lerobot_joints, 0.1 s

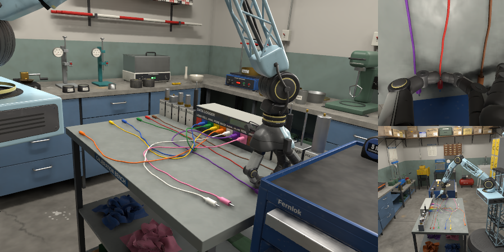R joints 31 49 -5 101 8 29 -20, 616 -385 856, 2 -1 -100, 93 -36 2, 0, tips 0 -14 158, 30 124 157, 0 9 161, -30 125 157. Torso joints 575. Base. Camera -106 -686 1242, 74 61 -29, 65 -76 6
{"j1.pos": 31.4, "j2.pos": 48.9, "j3.pos": -4.5, "j4.pos": 101.4, "j5.pos": 7.8, "j6.pos": 28.8, "j7.pos": -20.2, "grip.pos": 0, "thumb_x.pos": 0.0, "thumb_y.pos": -14.0, "thumb_z.pos": 158.3, "index_x.pos": 30.3, "index_y.pos": 124.4, "index_z.pos": 157.1, "middle_x.pos": 0.0, "middle_y.pos": 9.3, "middle_z.pos": 160.7, "ring_x.pos": -30.3, "ring_y.pos": 124.5, "ring_z.pos": 156.9, "t1.pos": 575.4, "forward.pos": 0.0, "left.pos": 0.0, "turn_left.pos": 0.0}

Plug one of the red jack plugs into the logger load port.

{"j1.pos": 31.4, "j2.pos": 48.5, "j3.pos": -4.6, "j4.pos": 101.5, "j5.pos": 7.8, "j6.pos": 29.1, "j7.pos": -20.2, "grip.pos": 0, "thumb_x.pos": 0.0, "thumb_y.pos": -13.0, "thumb_z.pos": 156.3, "index_x.pos": 30.3, "index_y.pos": 117.4, "index_z.pos": 163.1, "middle_x.pos": 0.0, "middle_y.pos": 4.3, "middle_z.pos": 156.7, "ring_x.pos": -30.3, "ring_y.pos": 117.5, "ring_z.pos": 162.9, "t1.pos": 575.4, "forward.pos": 0.0, "left.pos": 0.0, "turn_left.pos": 0.0}
